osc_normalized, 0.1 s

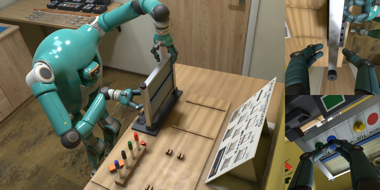R 513 -42 110, 99 11 0, -10 91 41, 6, tips 0 -13 145, 12 9 146, -12 11 147. L 566 80 280, -1 1 -100, -100 0 1, 49, tips 0 34 145, 12 -32 146, -12 -32 146. Base. Camera 1059 -836 980, -44 62 -65, 87 48 -14

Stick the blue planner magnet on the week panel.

[-0.006, -0.001, 0.000, -0.005, 0.013, 0.042, 1.00, 0.000, 0.000, 0.000, 0.000, 0.000, 0.000, 0.000, 0.000, 0.000, 0.000, 0.000, 0.019, 0.000, 0.000, 0.000, 0.37, 0.000, 0.000, 0.000, 0.000, 0.000, 0.000, 0.000, 0.000, 0.000, 0.000, 0.000, 0.000]
